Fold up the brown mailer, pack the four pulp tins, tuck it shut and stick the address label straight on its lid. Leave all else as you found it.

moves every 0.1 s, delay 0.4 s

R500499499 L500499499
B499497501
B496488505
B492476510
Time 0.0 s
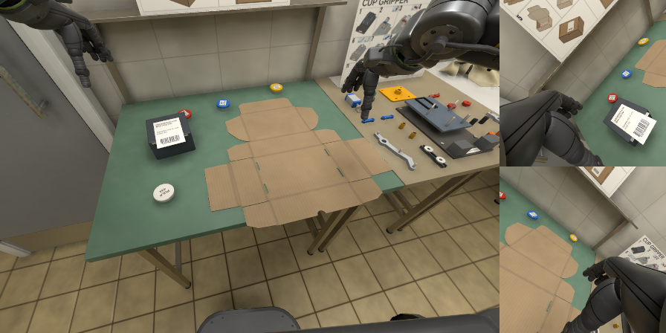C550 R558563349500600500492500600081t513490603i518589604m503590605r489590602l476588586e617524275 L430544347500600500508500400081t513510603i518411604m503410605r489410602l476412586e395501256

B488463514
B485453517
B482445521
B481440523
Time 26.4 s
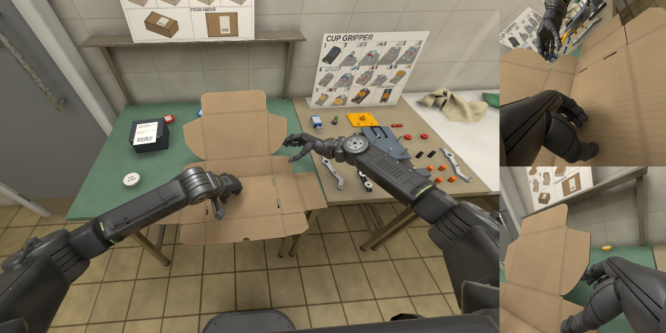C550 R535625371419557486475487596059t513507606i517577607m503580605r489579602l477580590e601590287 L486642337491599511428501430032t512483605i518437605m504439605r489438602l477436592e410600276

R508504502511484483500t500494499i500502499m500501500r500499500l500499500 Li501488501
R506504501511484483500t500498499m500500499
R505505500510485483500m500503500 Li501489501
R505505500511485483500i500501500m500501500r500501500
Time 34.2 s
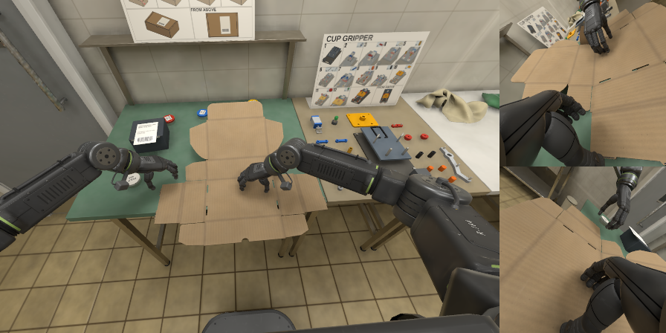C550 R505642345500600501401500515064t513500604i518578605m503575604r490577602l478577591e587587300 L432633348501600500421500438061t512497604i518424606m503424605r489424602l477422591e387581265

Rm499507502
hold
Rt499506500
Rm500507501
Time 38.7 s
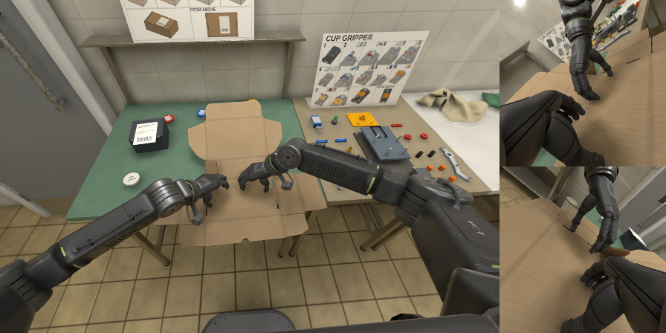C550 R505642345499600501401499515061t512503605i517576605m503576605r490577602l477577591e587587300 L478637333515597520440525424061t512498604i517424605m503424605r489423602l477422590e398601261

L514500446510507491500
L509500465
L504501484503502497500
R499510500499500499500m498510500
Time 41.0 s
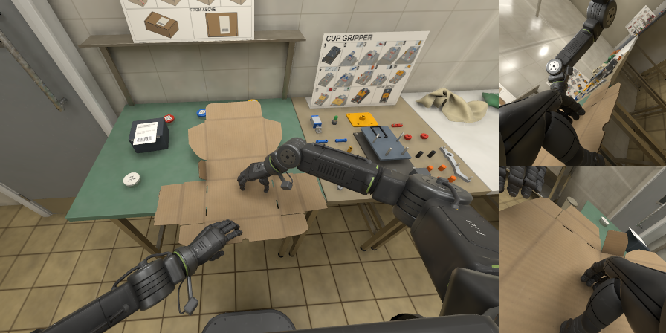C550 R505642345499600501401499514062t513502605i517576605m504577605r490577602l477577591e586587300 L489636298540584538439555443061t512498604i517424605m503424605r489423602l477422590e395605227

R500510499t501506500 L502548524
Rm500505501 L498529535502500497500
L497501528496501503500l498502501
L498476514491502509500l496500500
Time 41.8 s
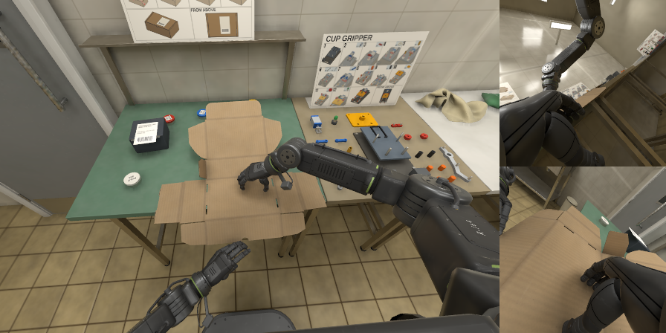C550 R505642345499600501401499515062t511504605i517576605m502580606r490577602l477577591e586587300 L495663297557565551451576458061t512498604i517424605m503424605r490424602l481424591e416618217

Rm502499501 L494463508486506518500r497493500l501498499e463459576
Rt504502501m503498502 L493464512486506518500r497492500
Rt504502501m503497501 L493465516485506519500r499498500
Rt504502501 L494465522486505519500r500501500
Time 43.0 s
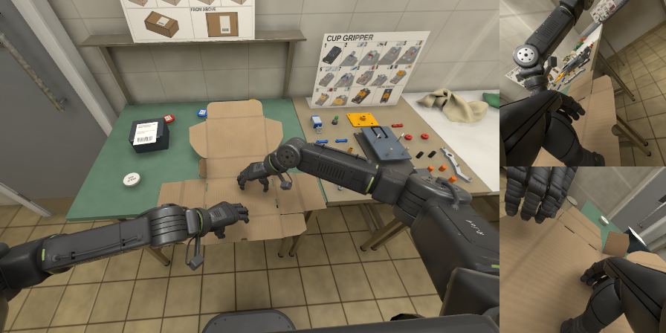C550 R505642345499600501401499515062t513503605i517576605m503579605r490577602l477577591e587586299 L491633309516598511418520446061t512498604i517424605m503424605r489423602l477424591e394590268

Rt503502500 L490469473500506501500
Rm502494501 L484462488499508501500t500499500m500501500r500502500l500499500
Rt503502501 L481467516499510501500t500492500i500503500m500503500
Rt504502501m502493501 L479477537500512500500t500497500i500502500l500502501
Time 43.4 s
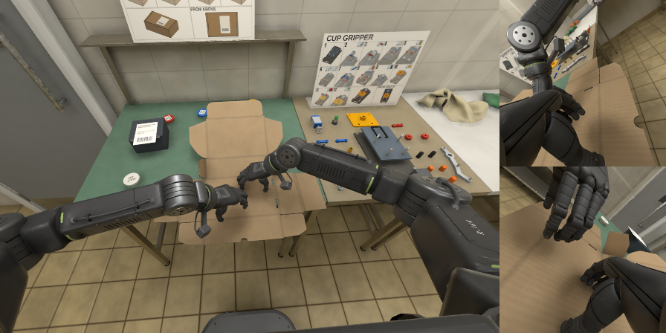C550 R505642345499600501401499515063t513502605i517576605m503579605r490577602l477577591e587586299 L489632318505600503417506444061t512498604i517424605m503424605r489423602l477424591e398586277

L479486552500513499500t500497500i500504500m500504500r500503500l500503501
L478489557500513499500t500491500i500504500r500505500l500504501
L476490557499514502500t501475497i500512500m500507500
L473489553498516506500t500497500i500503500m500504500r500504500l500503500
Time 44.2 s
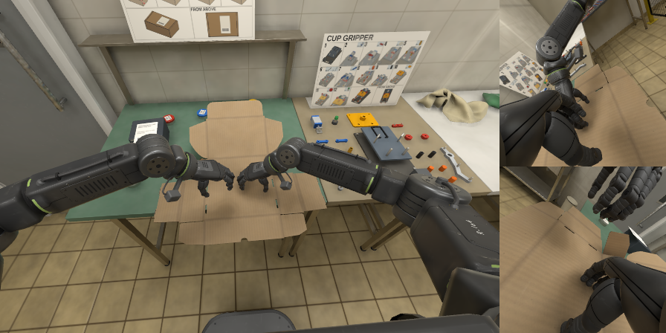C550 R505642345499600501401499514062t512502605i517576605m504577605r490577602l477577591e587586299 L478618330504600501407504463045t513486604i517429606m503428605r489428602l477427592e394574280

Rm500493501 L479491531496513511500
hold
hold
Rt505503500
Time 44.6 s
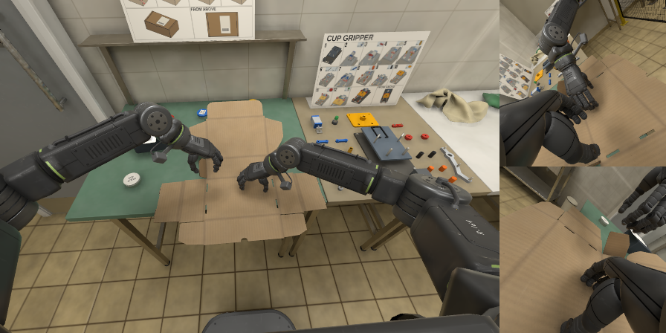C550 R505642345499600501401499514062t512502605i517576605m504577605r490577602l477577591e587586299 L468615345492600497402491482042t513487605i517433606m503432605r489431602l477429592e401569289

hold
hold
L501500500
Rt505504501 Lt500501500m500499500l500499500
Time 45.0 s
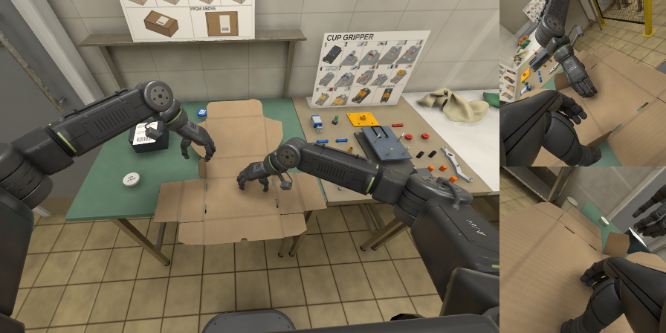C550 R505642344499600501401499514062t512502604i517576605m503577605r490577602l477577591e587586299 L462613353482598495402482493044t513489605i517432606m503432605r489432602l477430592e407563295

L504502493502496497500t500502500i500498500m500498500r500498500l500498500
Rm501492501 L509505481503491493500t500501500i500499500m500499500r500499500l500499500
Rt506504501 L514508470505486488500t500503500i500496500m500497500r500496500l500497500
L517509464506483486500t500501500i500499500m500499500r500499500l500499500
L518510462506482485500t500505500i500496500m500496500r500496500l500496500
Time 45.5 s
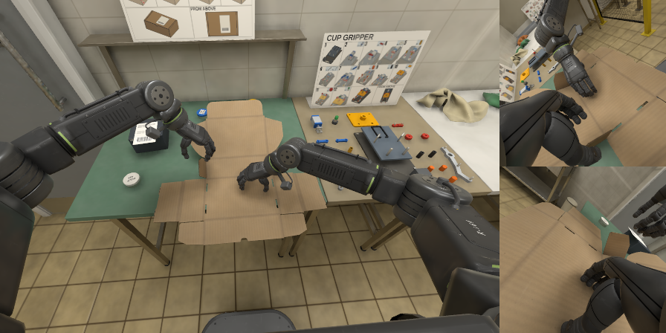C550 R505642344499600501401499514062t512502604i517576605m503577605r490577602l477577591e587586299 L462613353482598495402481493045t513489605i517432606m503432605r489432602l477430592e407563295

L518510461506482484500t500501500i500500499m500499500r501500500l501500500
Rm501492500 L519510461505482484500t500505500i500495500m500495500r500495500l501498500
L519510460506482484500t500501500i500499500m500499500r500499500l500499500e476510467
L519512458506483484500t500504500i500495500m500496500r500496500l500496499
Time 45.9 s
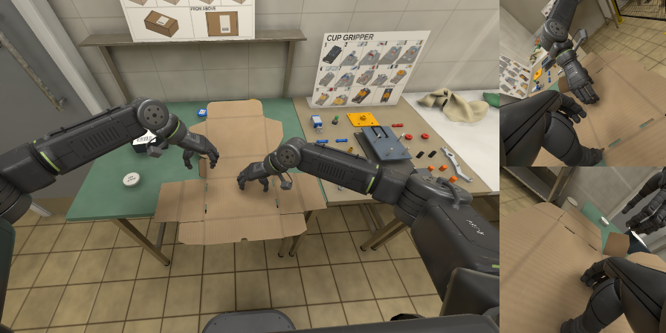C550 R505642345499600501401499514062t512502605i517576605m503577605r490577602l477577591e587586299 L467615345493600499403493478049t512491605i517430606m503430605r489429602l477427592e400566288

L520516455507484483500
L521520450509485483500l500498499
Rt506505500 L523524445510486482500i500499500
L523526442511487482500r500499500
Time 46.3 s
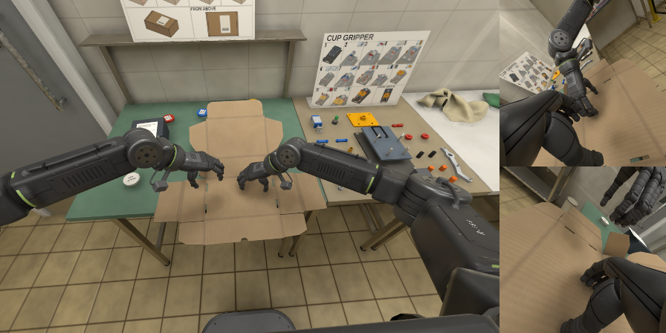C550 R505642345499600501401499514062t512502605i517576605m504576605r490577602l477577591e587586299 L473618333509599506409511459056t512495605i518426605m503426605r489426602l477424592e391570278

Rm500493501 L523527441512487482500
L523529442512488483500
L522532442513490483500
L520537443513493484500
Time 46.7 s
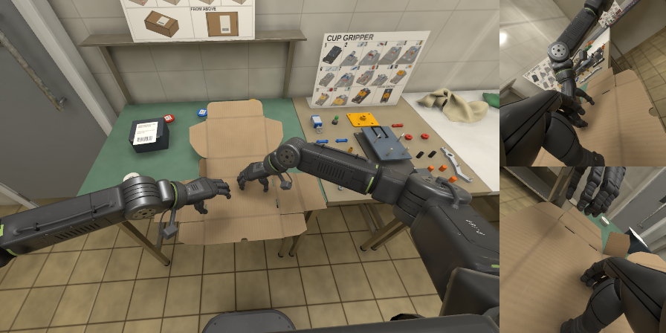C550 R505642345499600501401499514062t512502604i517576605m504576605r490577602l477577591e587586299 L480625319525595518421531447061t512497605i518423605m503424605r490424602l478424591e386578265

Rt507505501 L519541443513498485500
L516547449512501487500
L513551459511502488500
L509554473509502490500
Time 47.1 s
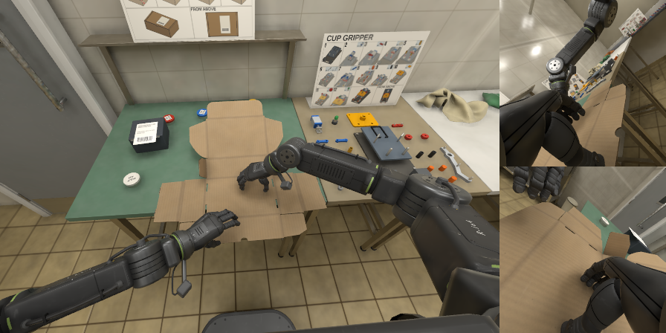C550 R505642345499600501401499514062t512502604i517576605m503577605r490577602l477577591e587586300 L487633301540585534436552444061t512497605i518423605m503424605r490423602l478425592e388596243

L507556487508501492500
Rm501492501 L505552501506500493500
L503545513505500495500
L501534525503500496500
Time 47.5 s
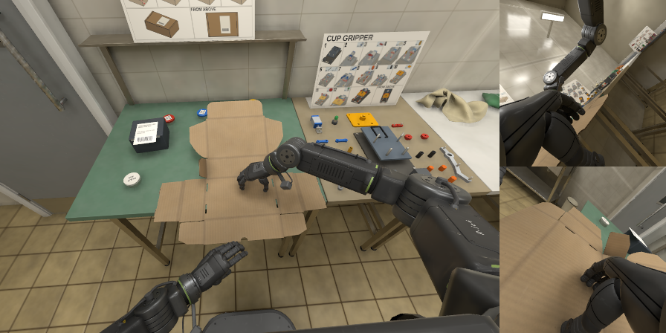C550 R505642345499600501401499514062t512502605i517576605m503577605r490577602l477577591e587586300 L493647287552573545445569453061t512497605i518423605m503424605r490423602l478425592e402608213

L499523535
L497515543501500499500
L496510546
L496499535499500501500
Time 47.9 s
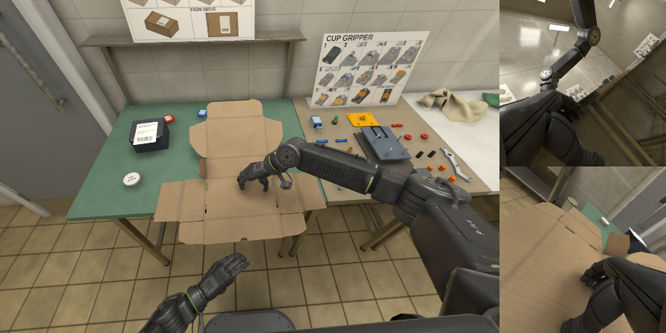C550 R505642345499600501401499514062t512502605i517576605m503577605r490577602l477577591e586586300 L494663288558565549450576458061t512497605i518423605m503424605r490423602l478425592e418615205

L498484515497500504500
L499471497495501507500
L500463487493502509500
Rm500492500 L501461486491503511500
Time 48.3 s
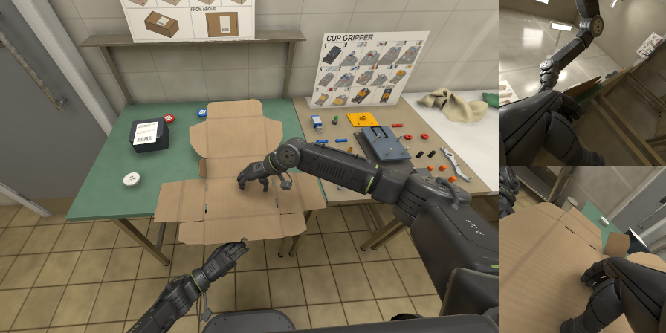C550 R505642345499600501401499514062t513502605i517576605m504577605r490577602l477577591e586586300 L493668300559563550452578460061t512497605i518423605m503424605r490423602l478425592e422621215

L501461490489504513500
L500462495488505515500
L497464500488505516500
L494466504487506518500
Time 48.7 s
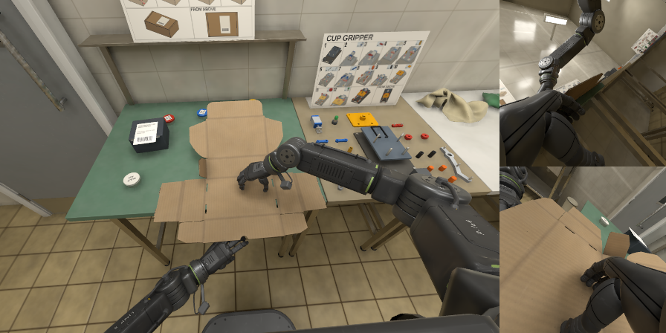C550 R505642345499600501401499514062t513502605i517576605m504577605r490577602l477577591e587586300 L493660301555570545446571456061t512497605i518423605m503424605r490423602l478425592e415618219

L493468507487506519500
L494467513487507520500l499496499
L495464520487506520500r499497499
Rt506506500 L496465527487505520500r499497499
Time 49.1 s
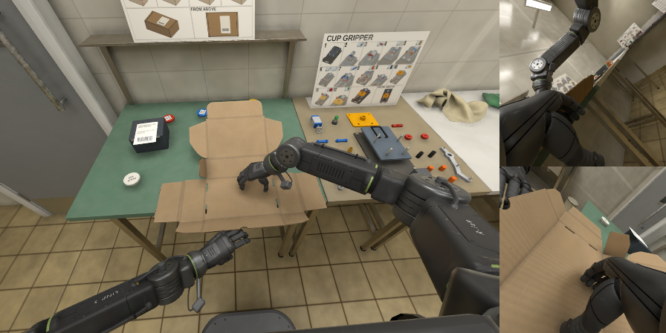C550 R505642345499600501401499514062t513502605i517576605m504576605r490577602l477577591e587586300 L493648299546582534434557451061t512497605i518423605m503424605r490425603l478425592e397607236

Rm500493501 L497469533488504518500r500499500l498495498
L498476538489502517500l497495498e515449557
L498482543491500515500r500501500l495494498
Rm500493501 L499490544492499513500r500501500
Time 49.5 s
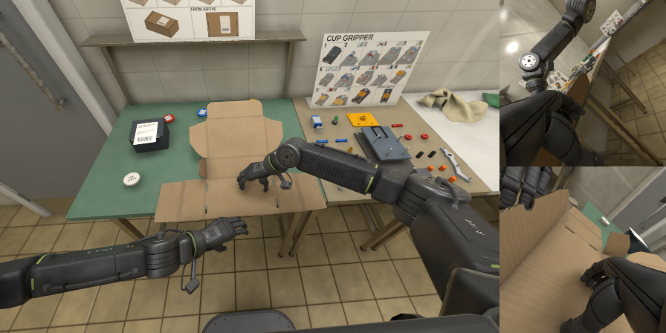C550 R505642345499600501401499514062t513502605i517576605m504576605r490577602l477577591e587586300 L491639303530594520422535449061t512497605i518423605m503424605r489423602l478424591e390590261

L500499541493498511500l494494498
L500498519495499508500l494496498
L498489488499502503500t500501500m500499500r499498500l499501500
L494475475500505501500t500502500i500499500m500498500r498496500l502502501
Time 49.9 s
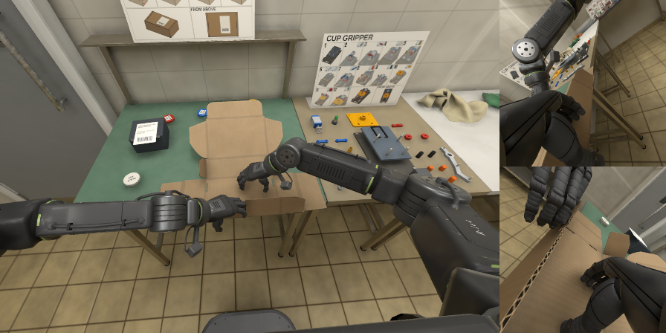C550 R505642345499600501401499514062t513502604i517576605m503577605r490577602l477577591e587586300 L489632313512599508416515447061t512497605i518423605m503424605r489423602l479423591e393574279

L488463481500507500500t501500500i500501500m500501500r498499500l502502501
Rt505505501 L483464504499509501500t500496500i500502500r499501500l501501500
Rm500493501 L481472529499511500500t501488500i500506500m500504500r499504500l501503501e494462501
L481481547500512499500t501476498i500512500m500507500r500504500l500503501
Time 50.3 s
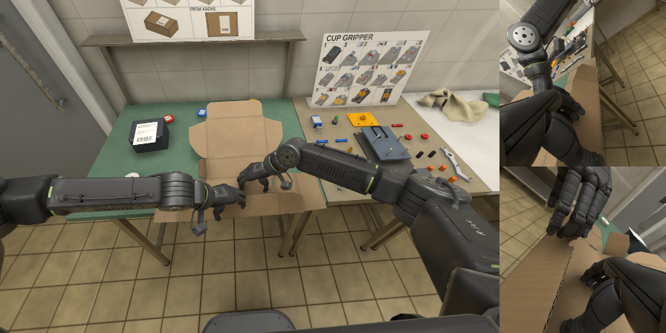C550 R504642345499600501401499514062t513502604i517576605m504577605r490577602l477577591e586586299 L488630317504600503416505447062t512498605i518423605m503423605r491423602l475421590e397568286

L481487557501513498500t503463491i500521498m500512498r500505500l500503501
L479489559501513500500t499503500i500501500m500501500l500503501
L476489558499515504500t499511501i500497500m500502500r500505500l500503500
Rt504505500 L474488554497517508500t498522504i500491501m500497501r500502500l500501500
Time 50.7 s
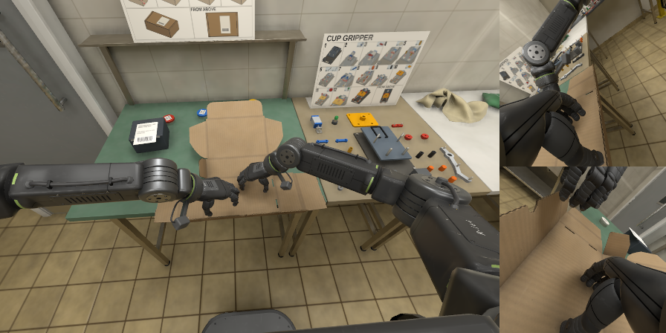C550 R505642345499600501401499514062t513502605i517576605m503576605r490577602l477577591e587587300 L482621318504600502411504455053t513492605i518427605m503425605r489425602l477423591e392560283

L472488551496518512500t499507501i500499500m500503501r500504500l500504500
L471488548495519514500t500503500i500499500m500501500r500501500l500502500
Rt504505501 L471488548495519515500m500501500
L476490538496515513500l500501500
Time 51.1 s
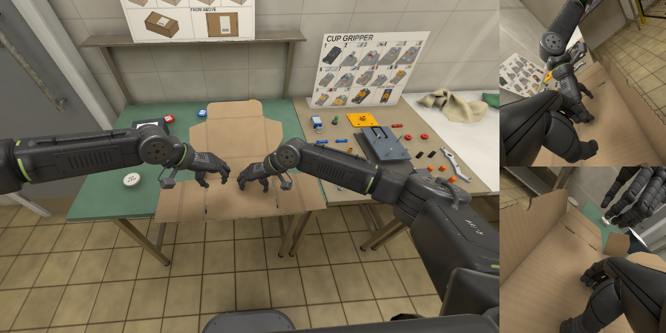C550 R505642345499600501401499514062t513502605i517576605m503576605r490577602l477577591e587587300 L475618336502600501405502469039t513484604i518433605m503431605r489430602l477427592e395555286

Rt503505501 L485493524498510508500
Rm500494501
L498499503500502502500i500501500
hold
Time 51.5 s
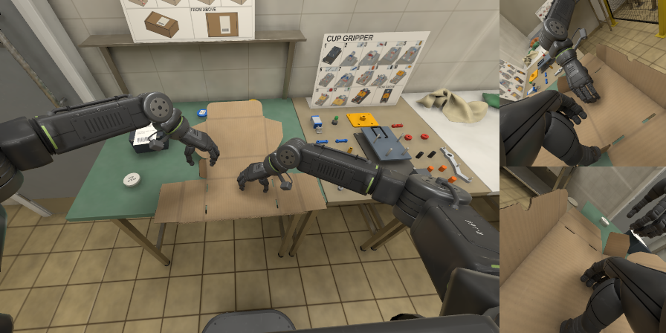C550 R505642345499600501401499514062t513502604i517576605m503576605r490577602l477577591e587587299 L465614351488599496401487489044t512488604i518432605m503432605r489432602l477430592e403554293

hold
L501502500r500501500l500499500
Rt503505500 L500510500498501499500t500498500i500501500m500501500r500503500l500502500
L499520500496502497500t500493500i500504500m500502500r500505500l500505500e507511503
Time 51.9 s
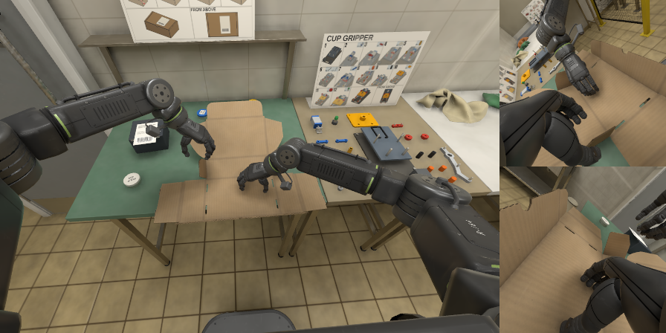C550 R505642344499600501401499514061t513502605i517576605m503576605r490577602l477577591e587586299 L462613356483598496402482495044t513489604i518432605m503432605r489432602l477430592e408554297

Rm500494501 L499529500494503496500t500495500i500505500m500505500l500504500
Rt502505500 L499534500493502496500t500497500i500502500m500501500r500505500l500505500
L501536499492502497500t500493499i500504500m500503500r500504500l500504500
L502536498492501499500t500498500m500504500
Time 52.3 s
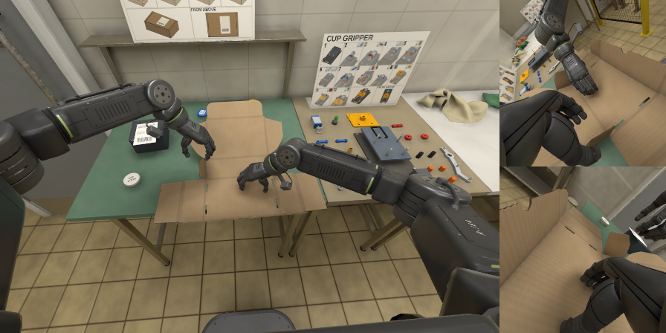C550 R505642345499600501401499514061t513502605i517576605m503576605r490577602l477577591e587586299 L462615356483598495402482496043t513488604i518433605m503433605r489433602l477431592e409554297

Rt502505501 L503526498494501500500t500497500m500502500
L502515499t501493499i500505499m500503500
Lt500501500i500501500m500501500
Lt500496500i500503500m500502500r500505500l500505500
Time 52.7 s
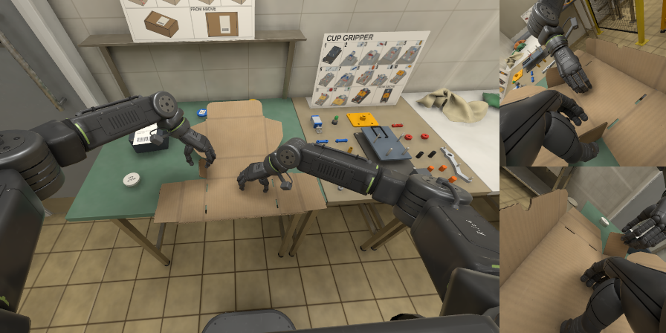C550 R505642344499600501401499514062t513502604i517576605m503576605r490577602l477577591e587586299 L462625355487598487401486500032t513481604i518438605m503436605r489439602l477437592e413560299

L500501500500500500500t499502501i500501501m500502500r500502500l500501500
Lt500497500i500504500m500505500r500505500l500504500
Rm501495501 L501500500t500497500i500505500r500505500l500505500
Lt500496500i500506500m500505500l500504500
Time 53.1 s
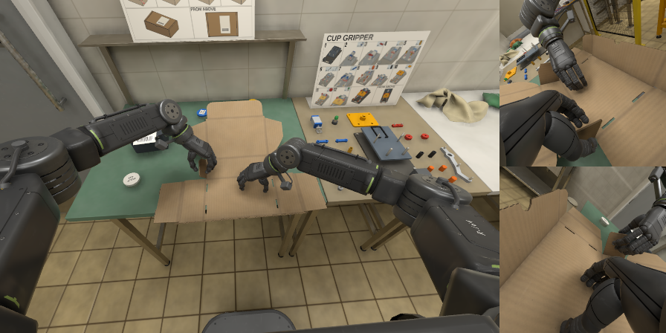C550 R505642344499600501401499514061t513502605i517576605m503576605r490577602l477577591e587586299 L462630355486598483401486501025t513478604i518441605m503439605r489440602l477438592e417564300

Rt502504500 Lt500497500i500505500m500505500r500505500l500505500
Lt500497500i500505500m500505500r500505500l500506500
Lt500497500i500506500m500505500r500505500
Lt500496500i500506500m500505500r500505500l500506500
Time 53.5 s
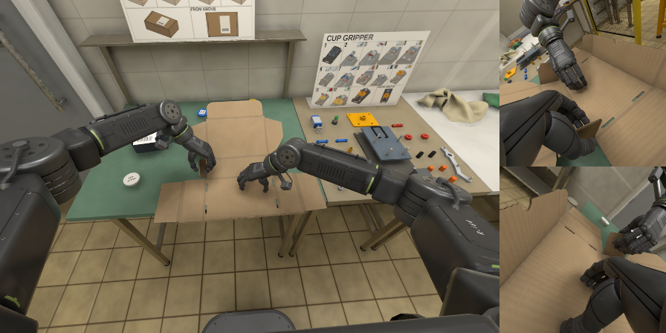C550 R505642344499600501401499514061t513502605i517576605m503576605r490577602l477577591e587586299 L462630355486598483401486501019t513476604i517446605m503444605r489446602l477443592e417564300

Rt501504501 Lt500496500i500506500m500505500r500505500l500506500
Lt500496500i500506499m500505500r500505500l500506500
Lt500496500m500505500r500504500
Lt500501500i500502500m500505500
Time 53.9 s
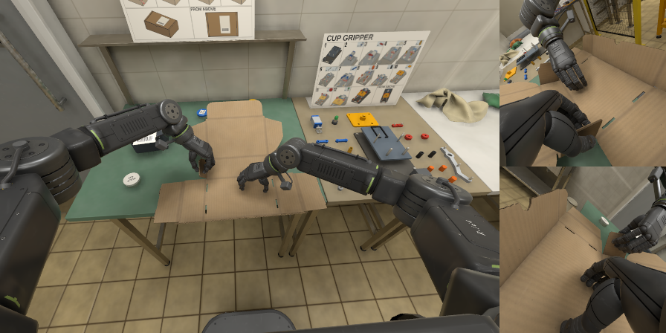C550 R505642344499600501401499514062t513502604i517576605m503576605r490577602l477577591e587586299 L462630355486598483401486501009t513473604i518452606m503449605r489452602l477450592e417564300

Lt500494498i500504499m500500499l500504500
Rm500495501 Lt501488496i499507498m500501499
Lt502483494i499508497m500501498r501502499
L501500498500499501500t502485494r501503499
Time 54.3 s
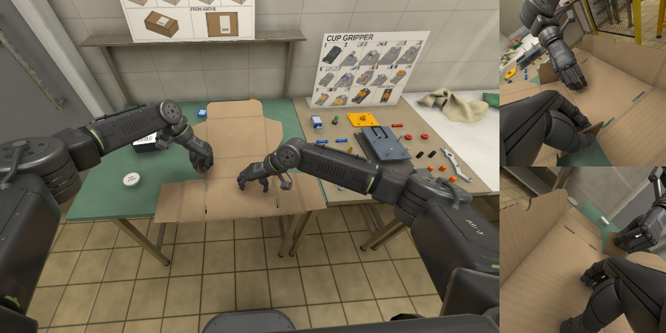C550 R505642344499600501401499514061t513503605i517576605m503576605r490577602l477577591e587586299 L462630355486598483401486501002t513470605i518456606m503455606r489456603l477456592e417564300

Rt501503500 L505502493500496506500t501485494i499510496m500504498l500502499
L509504487500491512500
Rt500503500 L512506483502486515500e492483498
L512508482506483515500t502485495m500502500e490480498
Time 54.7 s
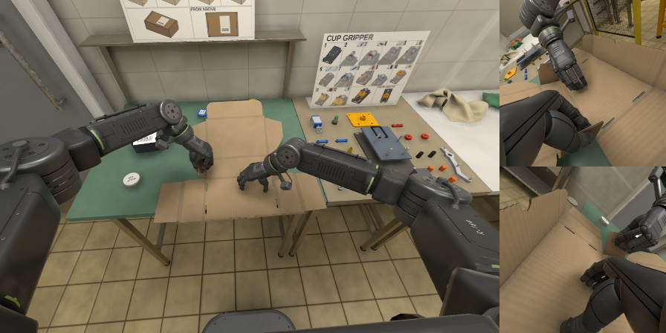C550 R505642344499600501401499514061t513503605i517576605m503576605r490577602l477577591e587586299 L462630355486598483401486501000t513469604i517457606m503455605r489456603l477459592e417564300

L510510483510483512500
Rt500502500 L508511485514484510500
L506511487518486507500
L505511488520488506500
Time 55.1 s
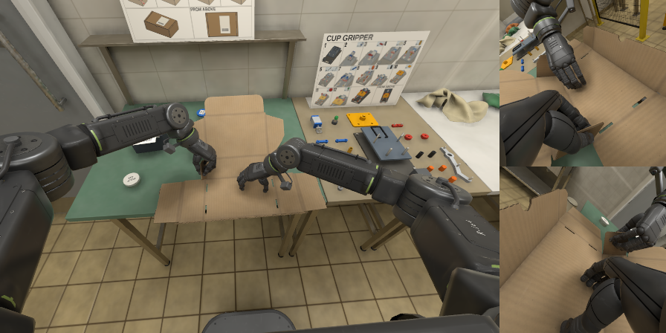C550 R504642344499600501401499514061t513503605i517576605m503577605r490577602l477577591e587587299 L465631352477596483403475492000t512469604i517458605m503457604r490457602l477460592e415562300

L504512488522490504500i500508497l498500500
Rm501494500 L503513488523491504500
L503514489523492503500
Rt501501500 L503514490522493502500e493512495
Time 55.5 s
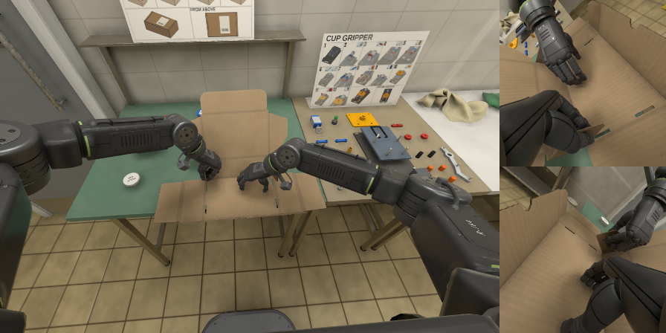C550 R504642345499600501401499514061t513503604i517576605m503577605r490577602l477577591e586587300 L467633348468595495410468471000t512470605i517458605m503457605r490457602l478460592e411555299

L502516493517495501500e495516496
Rt501501501 L501518495511496500500e499517498
Rm501494501 L500520498t503483494i500507498m501500500
L499521499501499500500
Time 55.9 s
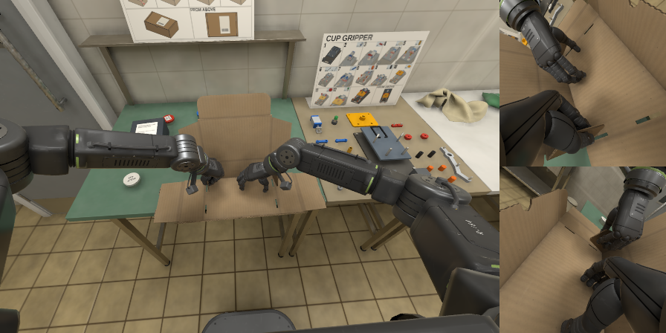C550 R504642345499600501401499514061t512503604i517576605m503577605r490577602l477577591e586587300 L469636346463591515415473456000t512470605i517459605m503457605r490457602l477459592e409552298

L498518501494499499500
L498515502487500499500
Rt501501500 L498512504482499499500
L497511504479499499500t503483494i499506497m500502499l501501500
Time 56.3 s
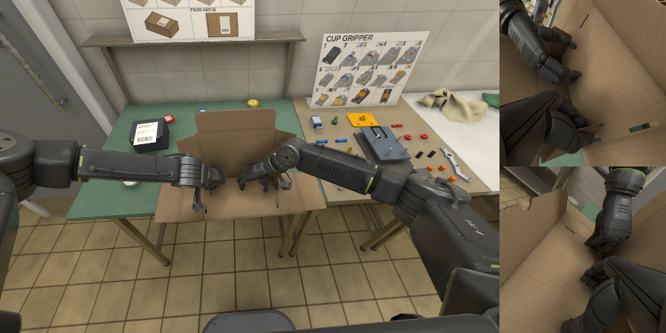C550 R505642345500600501401500514061t512503605i517576605m503576605r490577602l477577591e586587300 L470640345462589526416478450000t512470605i518459605m503457605r490458602l476459592e408557297

L497512505478499499500
Rt502500500m502494501 L497512505479499498500
L497512504483500499500e513503506
Rm502495501 Le509505504
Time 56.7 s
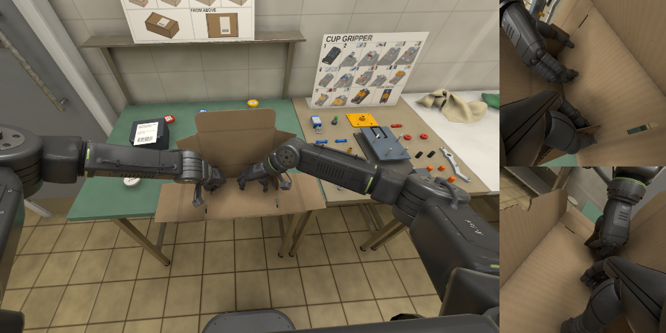C550 R505642345500600501401500514061t512503605i517576605m503576605r490577602l477577591e586587301 L470642345463592515416474453000t512471605i518461604m504457605r490458602l476460592e410556299

Rt503499500
Rt503498500
Rt504498500
hold
